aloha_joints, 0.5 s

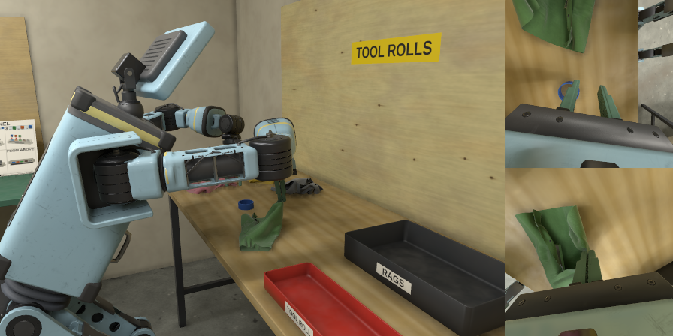R joints 125 16 -90 85 86 -90 0, 564 -46 103, 13 -4 -99, 93 -35 13, 2. L joints 131 45 -98 108 108 -78 -51, 480 164 110, -9 -23 -97, -94 35 0, 35. Torso joints 350. Base. Camera 11 -1136 501, 37 90 -24, 92 -39 -2
[2.292, 0.792, -1.708, 1.876, 1.881, -1.364, -0.883, 0.32, 2.179, 0.281, -1.578, 1.492, 1.499, -1.575, 0.002, 0.02, 0.350, 0.000, 0.000, 0.000]

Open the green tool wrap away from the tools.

[2.306, 0.743, -1.703, 1.899, 1.866, -1.368, -0.808, 0.29, 2.145, 0.270, -1.668, 1.386, 1.378, -1.460, -0.072, 0.01, 0.345, 0.000, 0.000, 0.000]
